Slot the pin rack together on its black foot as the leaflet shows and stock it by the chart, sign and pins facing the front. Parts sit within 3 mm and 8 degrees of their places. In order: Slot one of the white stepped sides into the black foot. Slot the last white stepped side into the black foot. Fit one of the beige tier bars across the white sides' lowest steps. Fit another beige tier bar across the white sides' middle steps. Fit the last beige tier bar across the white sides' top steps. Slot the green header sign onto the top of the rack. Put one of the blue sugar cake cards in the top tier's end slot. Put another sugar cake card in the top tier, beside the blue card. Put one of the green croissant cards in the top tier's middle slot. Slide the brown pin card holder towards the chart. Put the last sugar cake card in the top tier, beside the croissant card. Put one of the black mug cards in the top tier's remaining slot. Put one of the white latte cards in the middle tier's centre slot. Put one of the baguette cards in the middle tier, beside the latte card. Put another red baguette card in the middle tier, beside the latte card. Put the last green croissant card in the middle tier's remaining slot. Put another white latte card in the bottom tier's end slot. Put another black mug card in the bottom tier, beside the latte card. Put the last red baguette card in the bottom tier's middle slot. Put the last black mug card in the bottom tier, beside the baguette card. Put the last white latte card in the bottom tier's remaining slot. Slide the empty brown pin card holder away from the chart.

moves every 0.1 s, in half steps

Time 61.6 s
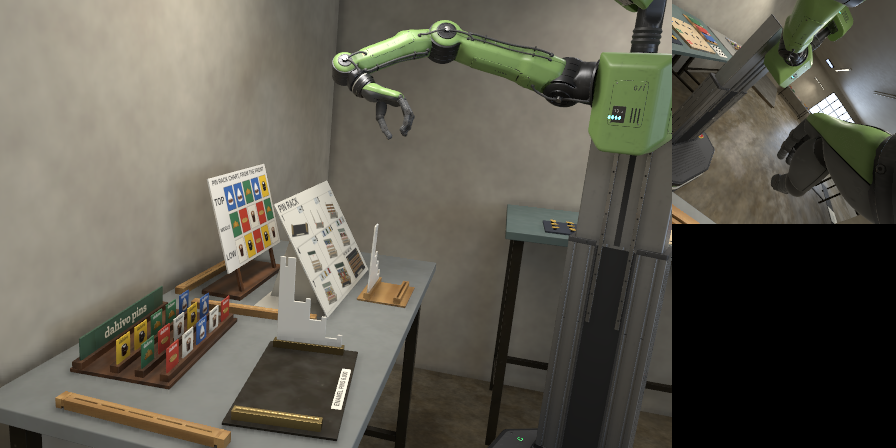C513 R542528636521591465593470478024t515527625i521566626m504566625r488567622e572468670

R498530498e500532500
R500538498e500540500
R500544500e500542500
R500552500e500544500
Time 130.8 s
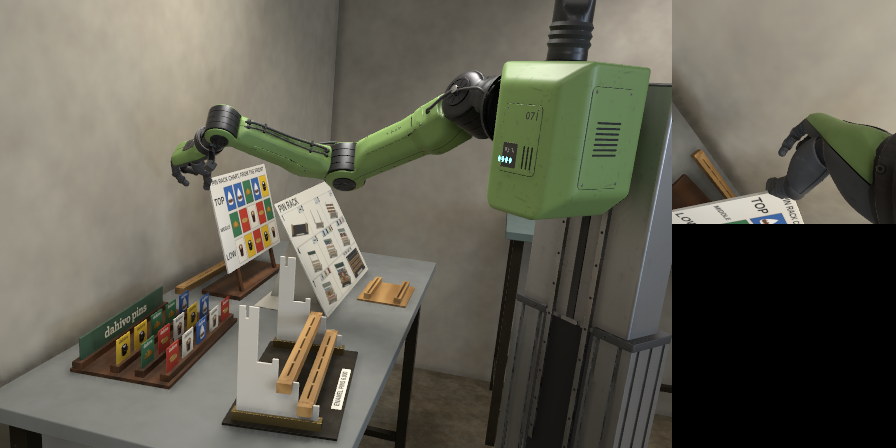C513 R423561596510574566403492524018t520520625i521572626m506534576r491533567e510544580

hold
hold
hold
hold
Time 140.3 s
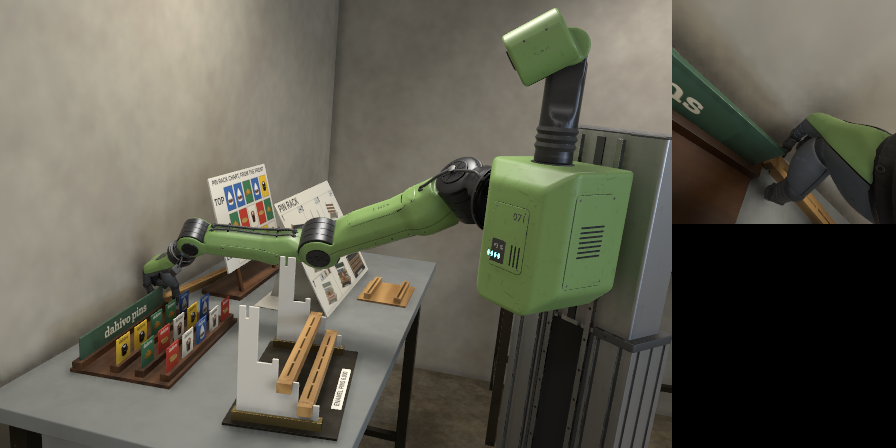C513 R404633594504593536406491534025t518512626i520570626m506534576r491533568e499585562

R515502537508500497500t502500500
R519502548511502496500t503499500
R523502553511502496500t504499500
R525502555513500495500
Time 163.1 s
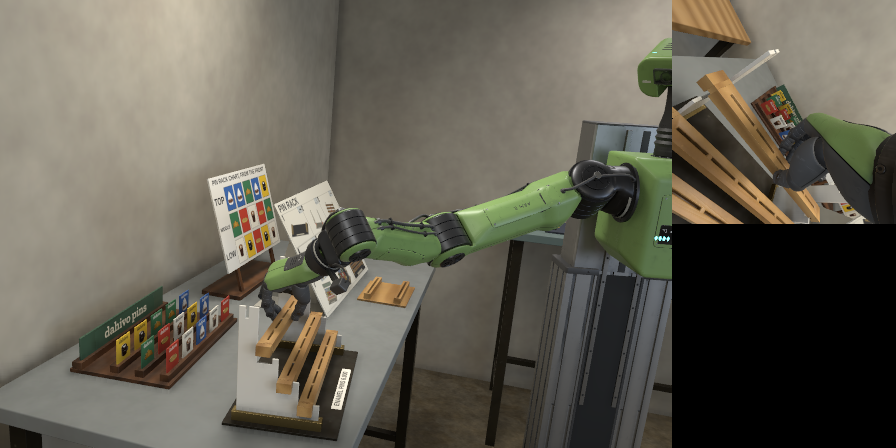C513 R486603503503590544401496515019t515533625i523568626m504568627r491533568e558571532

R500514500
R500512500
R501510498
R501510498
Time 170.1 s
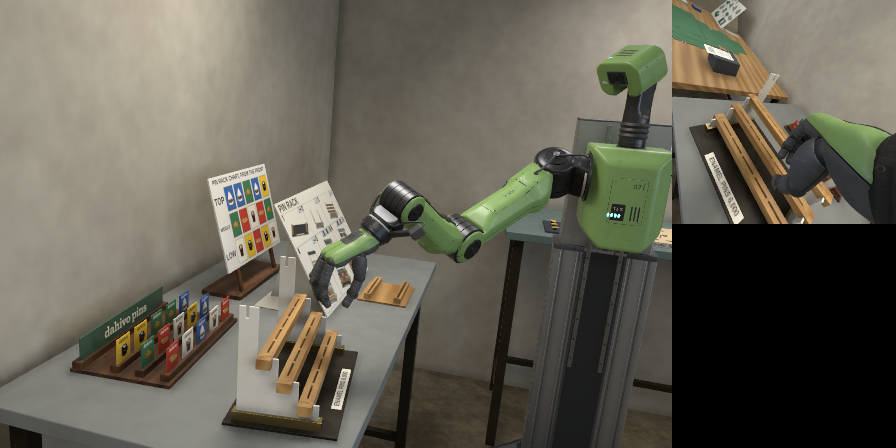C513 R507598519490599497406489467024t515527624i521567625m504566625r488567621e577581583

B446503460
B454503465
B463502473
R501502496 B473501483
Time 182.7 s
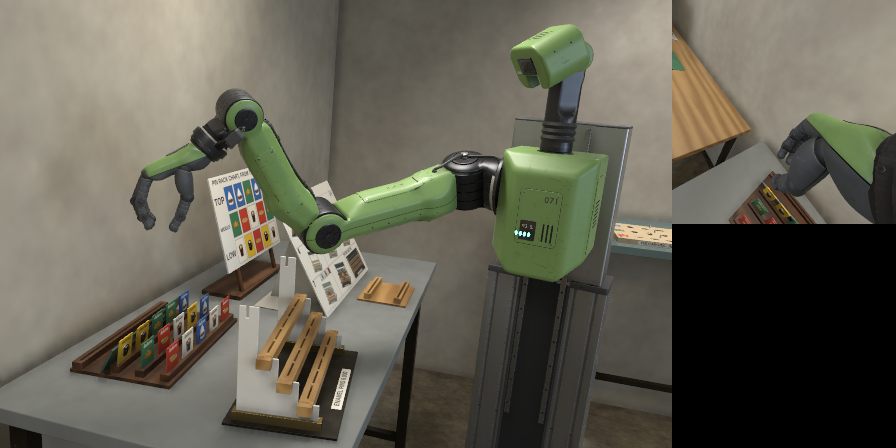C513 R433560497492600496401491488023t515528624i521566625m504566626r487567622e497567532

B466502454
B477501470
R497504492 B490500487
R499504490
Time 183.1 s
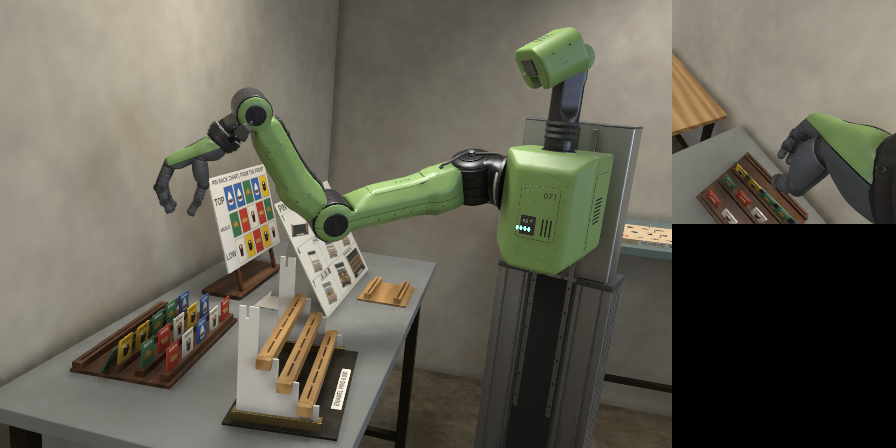C513 R433559518491600496401491495023t515528624i521566625m504566626r487567622e501567553

R499504492
hold
hold
hold
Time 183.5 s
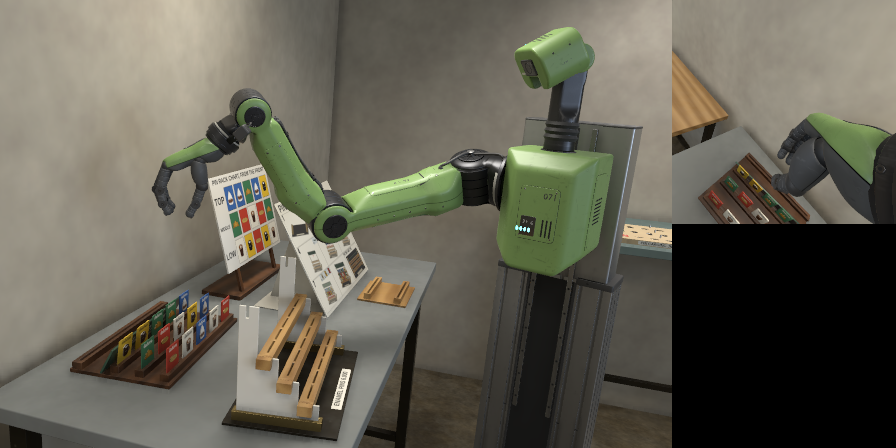C513 R433560517491600496401491495023t515528624i521566625m504566626r487567622e501567552

R500500498
hold
hold
hold
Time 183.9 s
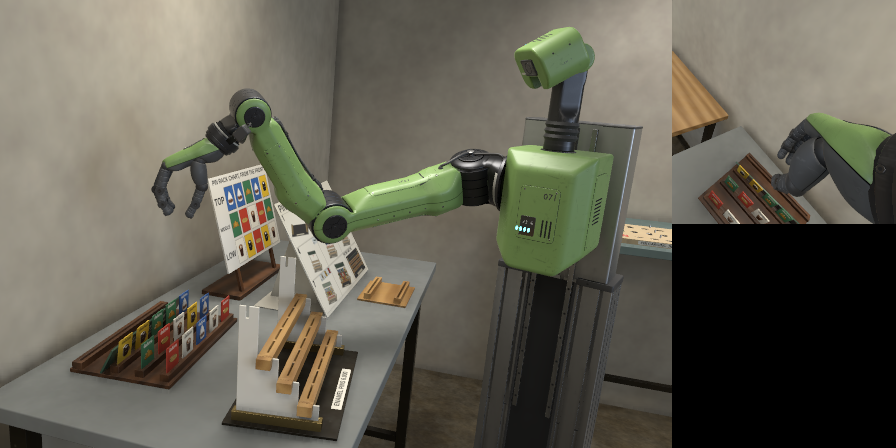C513 R433560517491600496401491495023t515528624i521566625m504566626r487567622e501567552

R491526505500504502500
R481556510500510504500
R474580516499514506500
R472590519499514508500
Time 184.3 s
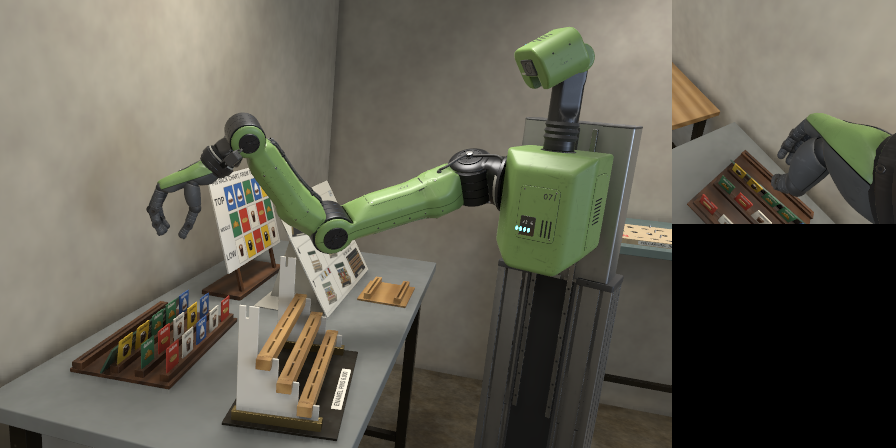C513 R429573519488599497401488503023t515528624i521566625m504566626r487567622e502574556

R474594522497514510500
R474592522497512510500
R476594522495510512500
R475596526495510512500
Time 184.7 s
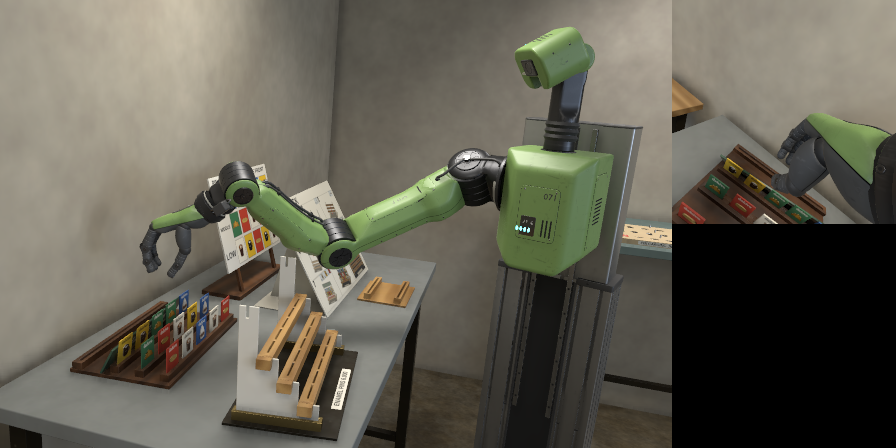C513 R423594524480598496403480512023t515528624i521566625m504566626r487567622e506585565

R477594528493508511500
R479592526491508511500
R484582525491506509500
R486564521493504507500
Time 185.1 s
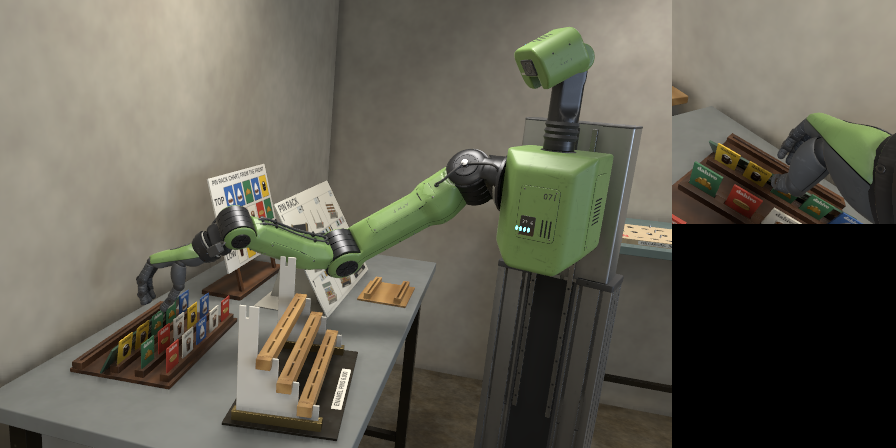C513 R418612530473596491405475518023t515528624i521566625m504566626r487567622e510593575

R493536511496502504500
hold
hold
hold
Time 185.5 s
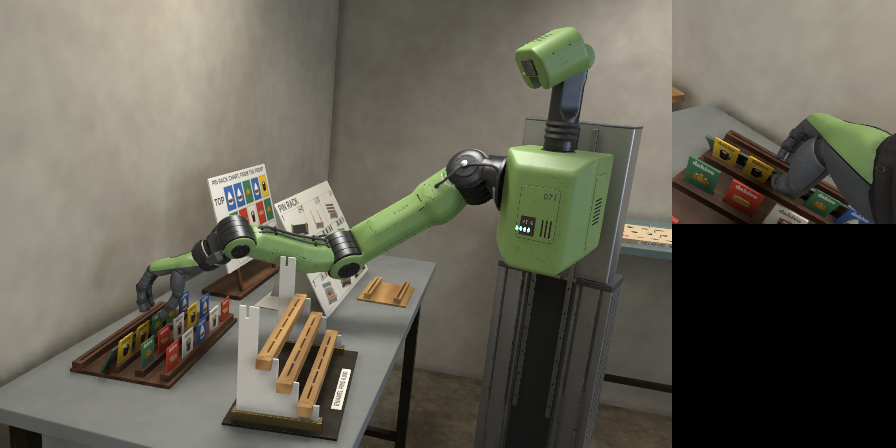C513 R417615530472595490405474519023t515528624i521566625m504566626r487567622e511595577

R490516503
R482532504498500500500
R482534504498500498500
R484526502
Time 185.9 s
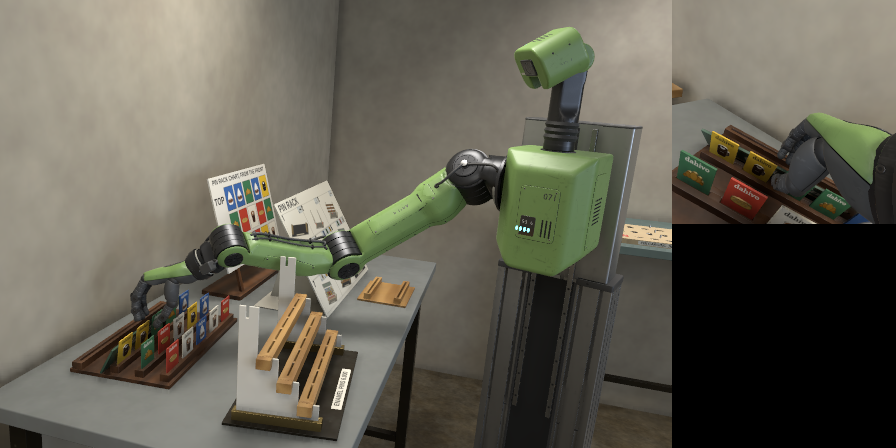C513 R414621531473596489405475519023t515528624i521566625m504566626r487567622e511595575

R488524503
R489522505500498500500
R494514503
hold
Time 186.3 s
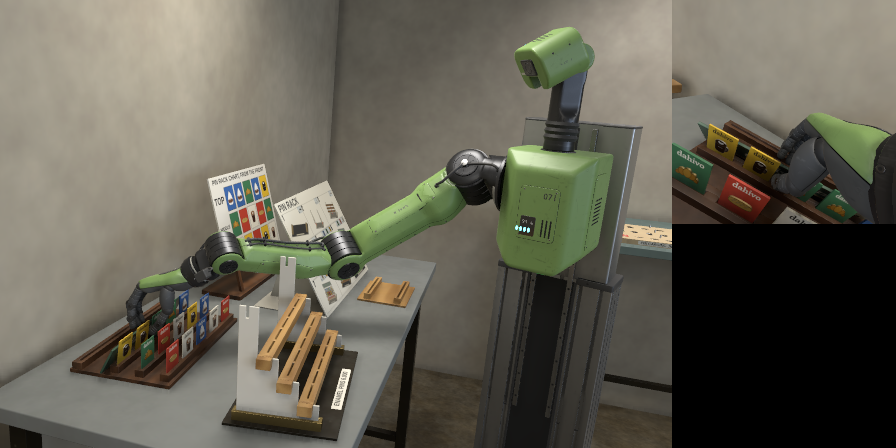C513 R412625532473596488405476518023t515528624i521566625m504566626r487567622e510594574

hold
hold
Rt500513499i500492500m500491500r500491500
hold
Ri500492500m500492499
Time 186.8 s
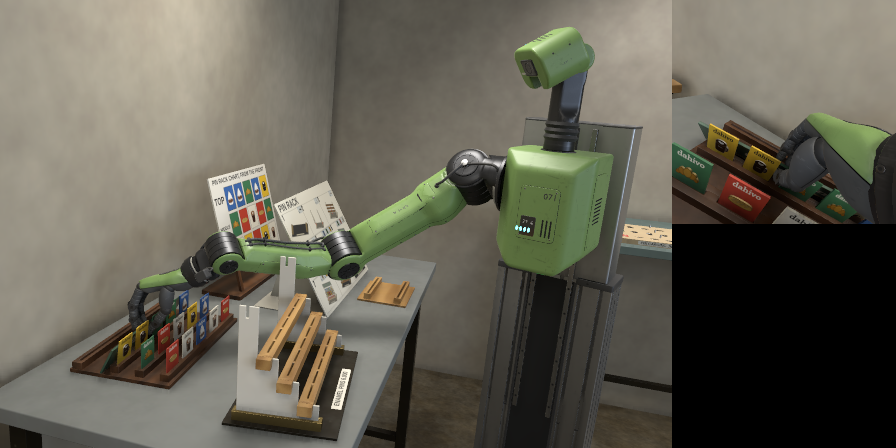C513 R412625532473596488405475518008t515537624i521561625m504559626r487560622e510594574

Rt500504500i500493500
Rt500503500i500496500m500497500
Rt500505499i500497499m500496499
Rt501507499i499496499m500495499
Rt501508498i499495499m501495498
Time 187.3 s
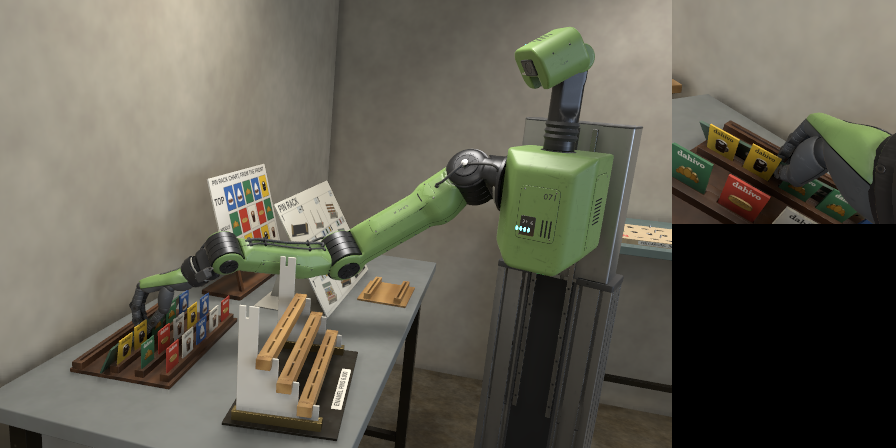C513 R412625532473596488405475518001t515540625i521556626m504556626r487558622e510594574

Rt501509497i499494498m501494497
Rt501510496i499493498
Rt502511495i499493497m500494496
hold
hold
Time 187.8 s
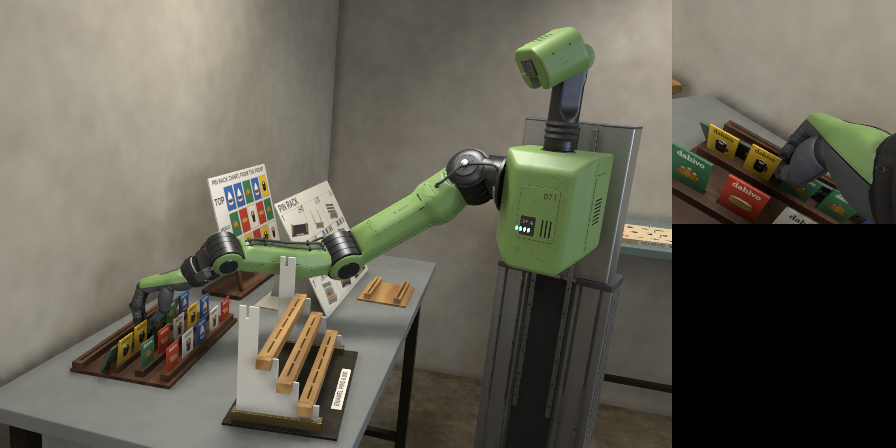C513 R412625532473596488405475518000t515540624i520554625m504555625r487558622e510594574

hold
R500496500
R500492500
R500486500500502500500
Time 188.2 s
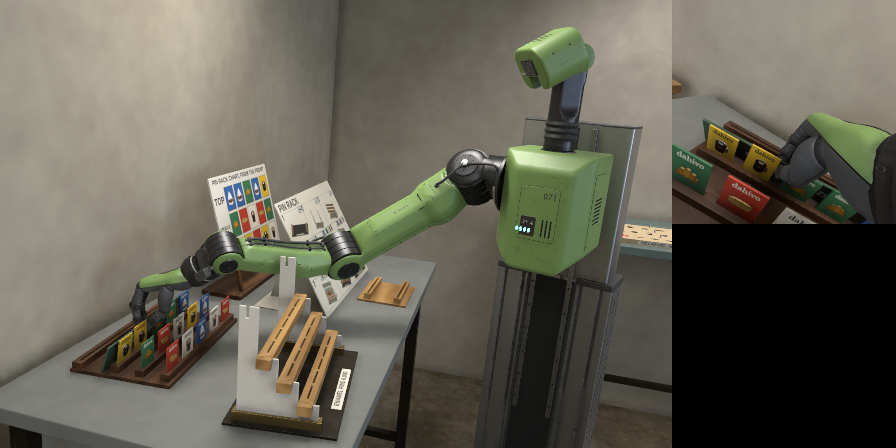C513 R412625532473596488405475518000t515540624i520555625m504555625r487558622e510594574

R500484500
hold
hold
hold
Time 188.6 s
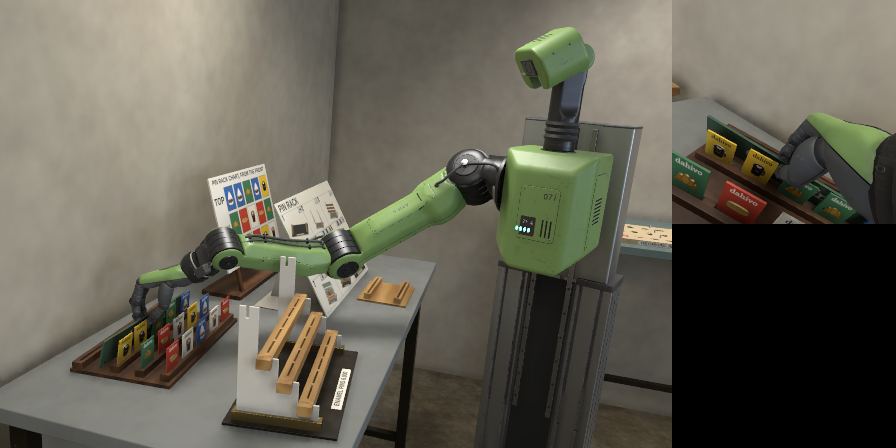C513 R412623532473596489405475519000t516540624i520555625m504555624r487558622e510594574

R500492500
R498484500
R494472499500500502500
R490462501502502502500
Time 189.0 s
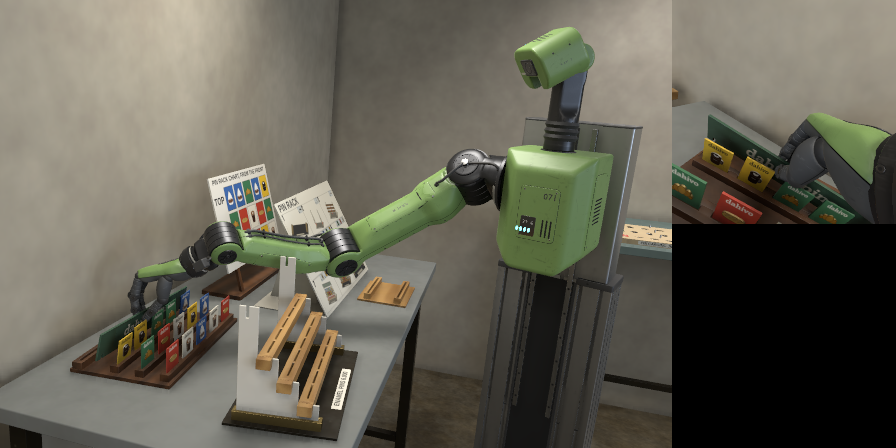C513 R411619532472595489405475519000t516540624i520555625m504555624r487558622e509593574

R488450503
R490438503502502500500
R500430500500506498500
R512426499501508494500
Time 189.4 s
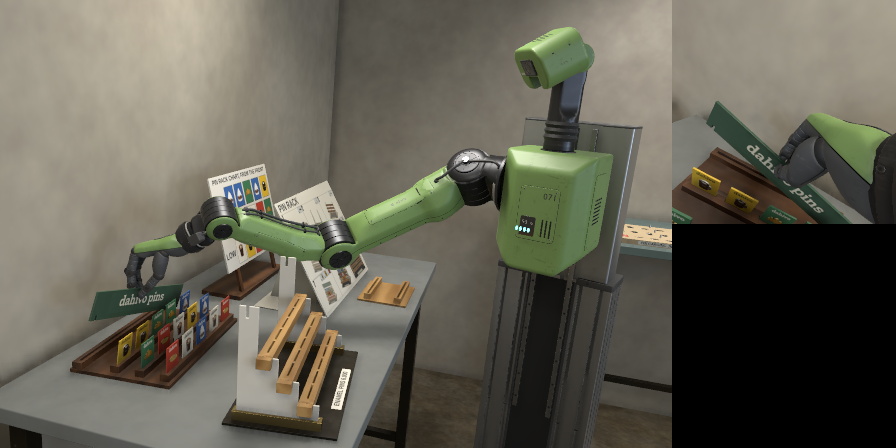C513 R410605532473596490406476522000t517540624i520555625m504554624r487558622e506587572

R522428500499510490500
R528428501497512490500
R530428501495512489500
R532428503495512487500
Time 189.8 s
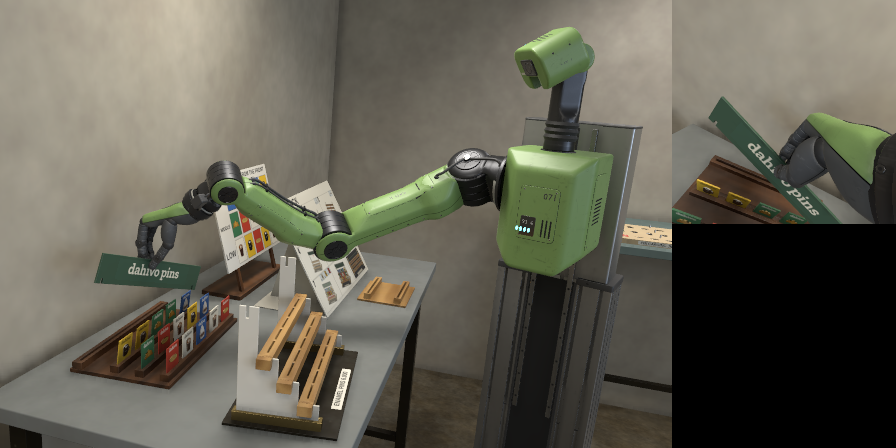C513 R416590532480597490406484531000t517540624i520555625m504554624r487558622e503582569

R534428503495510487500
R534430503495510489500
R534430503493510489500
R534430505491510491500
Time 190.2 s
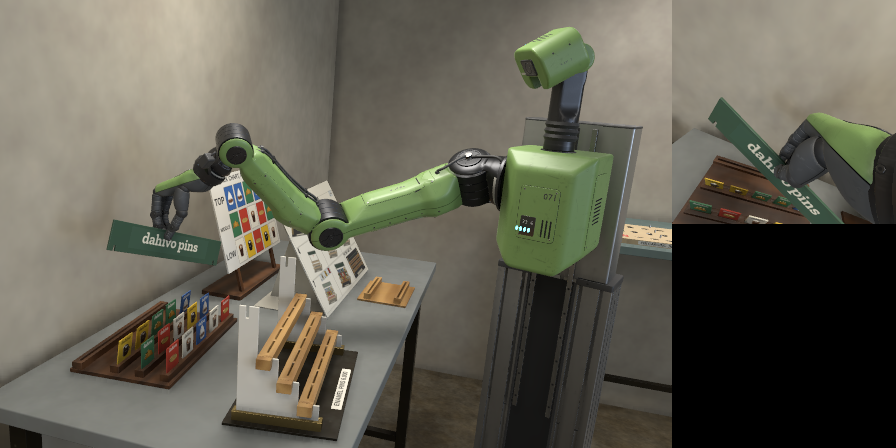C513 R423574533487598486408493539000t517540624i520555625m504554624r487558622e501575566

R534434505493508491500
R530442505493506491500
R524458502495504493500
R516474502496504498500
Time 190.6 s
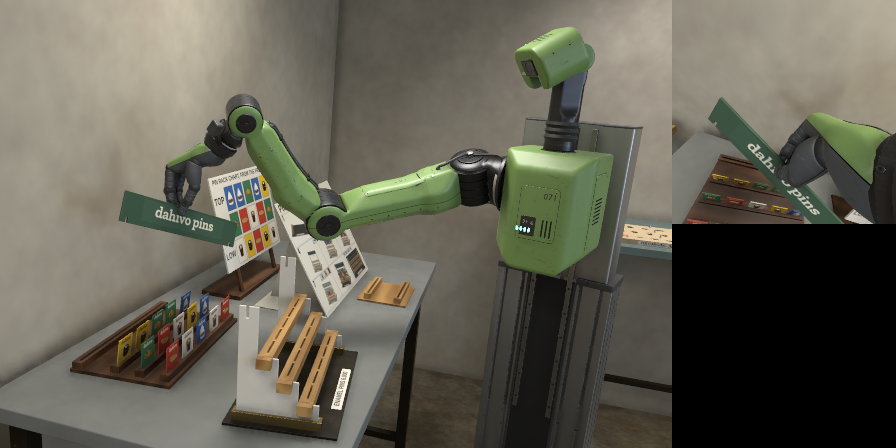C513 R429563533491598481410499543000t517540624i520555625m504554624r487558622e499569563

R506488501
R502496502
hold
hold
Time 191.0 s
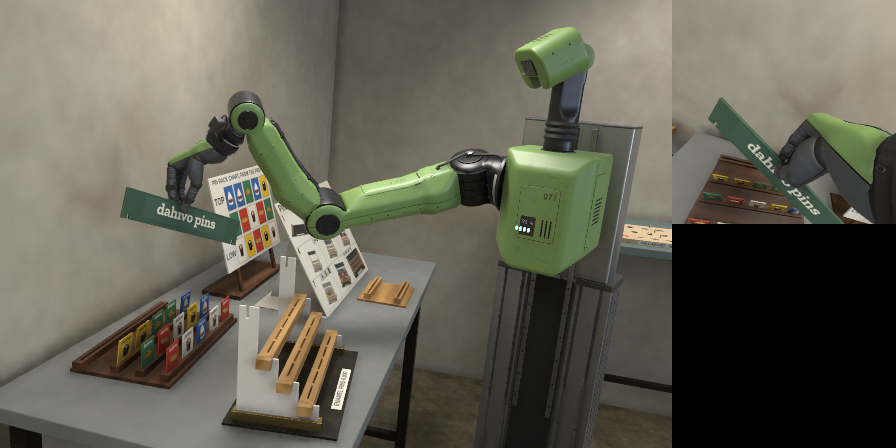C513 R430562534490598481410500543000t517540624i520555625m504554624r487558622e499568563

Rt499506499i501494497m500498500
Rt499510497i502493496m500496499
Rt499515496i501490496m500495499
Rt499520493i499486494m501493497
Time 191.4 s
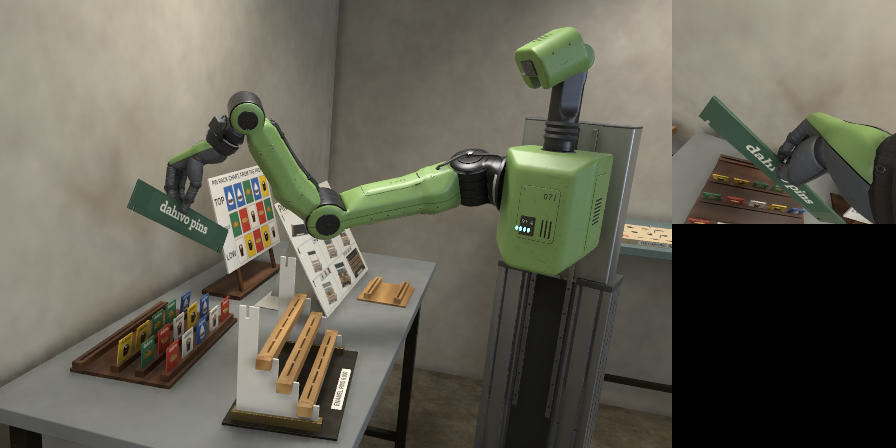C513 R430562534490598481410500543000t516540625i523554625m504554625r487558622e499568563

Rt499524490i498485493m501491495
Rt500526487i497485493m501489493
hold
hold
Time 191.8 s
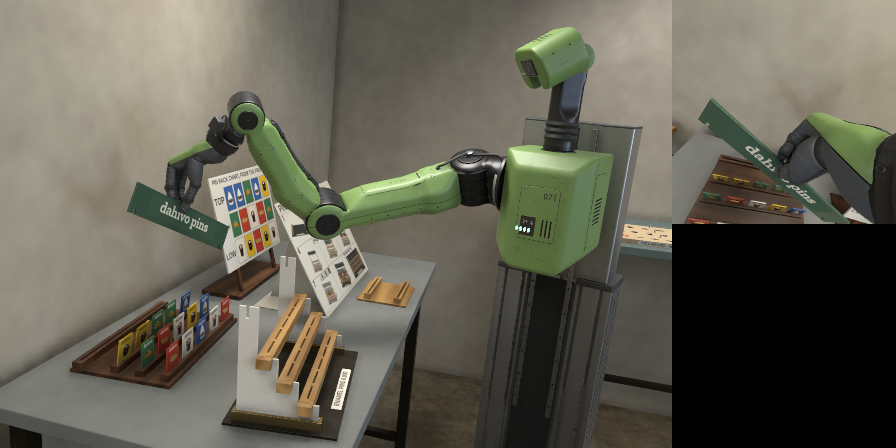C513 R430562534490598481410500543000t516541624i522554625m505554624r487558622e499568563

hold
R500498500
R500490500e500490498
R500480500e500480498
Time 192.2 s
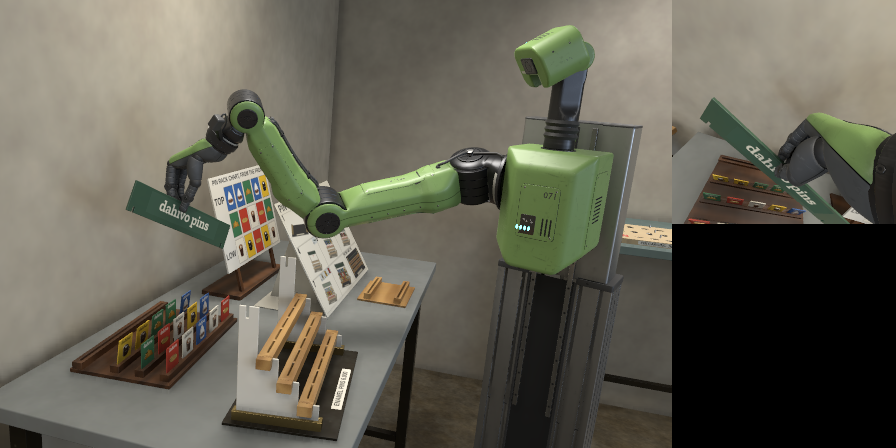C513 R430561534491598481410500543000t516541624i521554625m505554624r487558622e499567563

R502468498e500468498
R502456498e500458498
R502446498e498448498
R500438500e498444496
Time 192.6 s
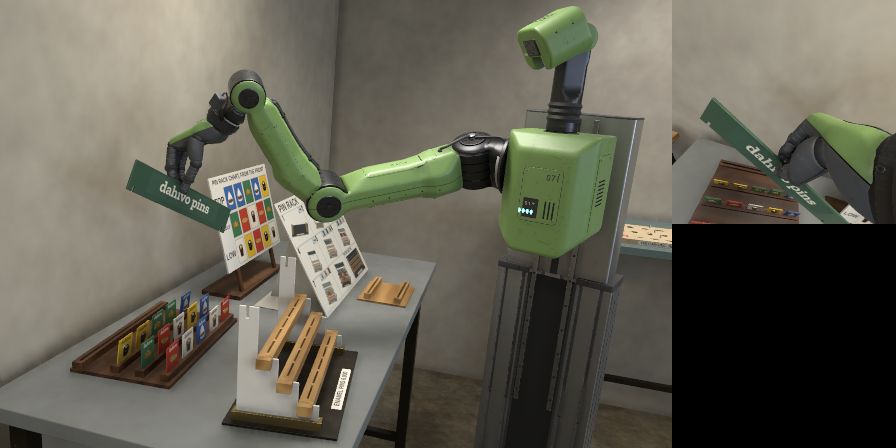C513 R430551533491598481410500543000t516541624i521554625m505554624r487558622e499559563

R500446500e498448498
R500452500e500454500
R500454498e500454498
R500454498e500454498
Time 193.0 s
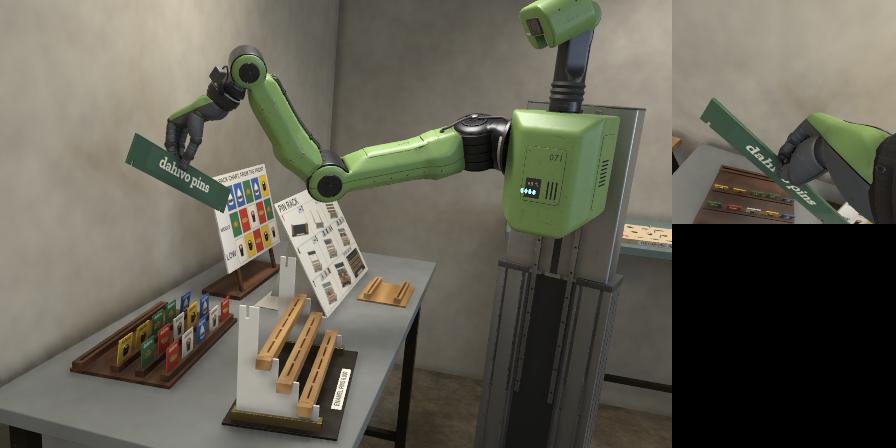C513 R430540534491598480410500543000t516541624i521554625m505554624r487558622e499548563

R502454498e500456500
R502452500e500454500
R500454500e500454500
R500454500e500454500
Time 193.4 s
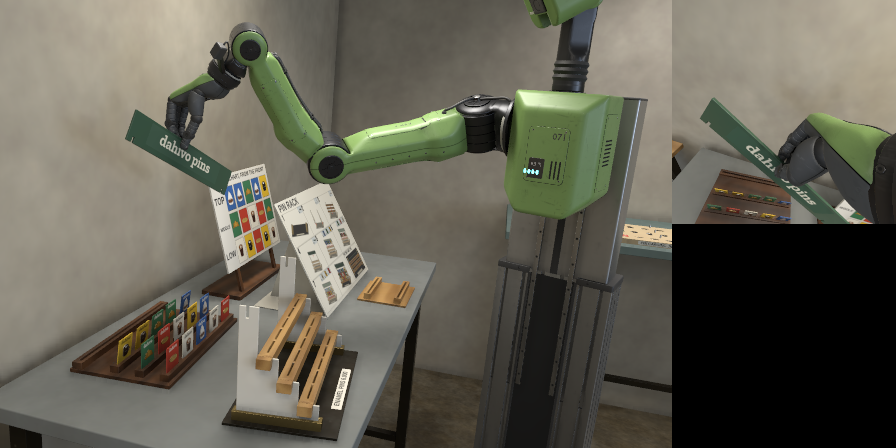C513 R430530534491598480410500543000t516541624i521554625m505554624r487558622e499538563

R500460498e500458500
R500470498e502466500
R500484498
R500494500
